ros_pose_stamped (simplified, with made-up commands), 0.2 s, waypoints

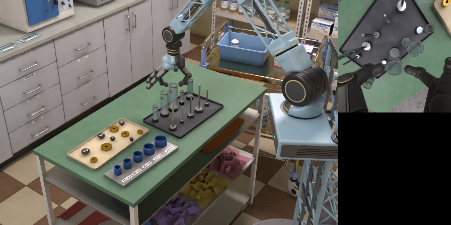R 594 -434 147, 0 0 -100, 99 14 0, 49, tips 0 -37 160, 30 125 157, 0 35 162, -30 125 157. Camera 464 1643 1300, 6 -84 -53, -100 -7 0
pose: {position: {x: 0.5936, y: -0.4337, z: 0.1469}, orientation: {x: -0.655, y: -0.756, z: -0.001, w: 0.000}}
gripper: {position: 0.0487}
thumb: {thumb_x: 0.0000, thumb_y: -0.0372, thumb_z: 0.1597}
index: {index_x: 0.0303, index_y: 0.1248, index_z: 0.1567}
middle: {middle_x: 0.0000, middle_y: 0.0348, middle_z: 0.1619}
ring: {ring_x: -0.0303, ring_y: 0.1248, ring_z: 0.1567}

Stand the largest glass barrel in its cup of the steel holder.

pose: {position: {x: 0.5936, y: -0.4337, z: 0.1470}, orientation: {x: -0.655, y: -0.756, z: -0.001, w: 0.000}}
gripper: {position: 0.0426}
thumb: {thumb_x: 0.0000, thumb_y: -0.0346, thumb_z: 0.1581}
index: {index_x: 0.0303, index_y: 0.1249, index_z: 0.1566}
middle: {middle_x: 0.0000, middle_y: 0.0308, middle_z: 0.1602}
ring: {ring_x: -0.0303, ring_y: 0.1249, ring_z: 0.1566}
